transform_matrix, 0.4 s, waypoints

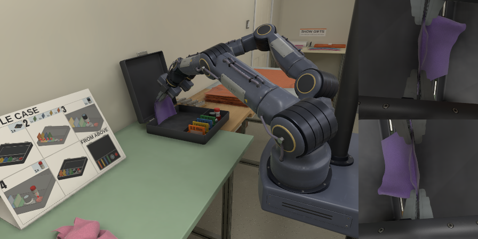R 725 -285 138, 67 16 -73, 74 1 68, 3. L 723 -186 140, 67 -14 -73, -74 0 -68, 3. Base. Camera 26 827 514, 47 -80 -37, -87 -49 -4
right matrix: -0.115 0.737 0.666 0.725 0.986 0.005 0.165 -0.285 0.118 0.676 -0.727 0.138; gripper: 0.003
left matrix: -0.096 -0.736 0.670 0.723 -0.990 0.003 -0.138 -0.186 0.100 -0.677 -0.729 0.140; gripper: 0.003
base: 0.000 0.000 0.000

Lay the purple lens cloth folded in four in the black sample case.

right matrix: -0.068 0.911 0.407 0.622 0.987 0.002 0.160 -0.288 0.145 0.413 -0.899 0.076; gripper: 0.005
left matrix: -0.059 -0.910 0.410 0.620 -0.989 -0.001 -0.145 -0.188 0.132 -0.414 -0.900 0.077; gripper: 0.005
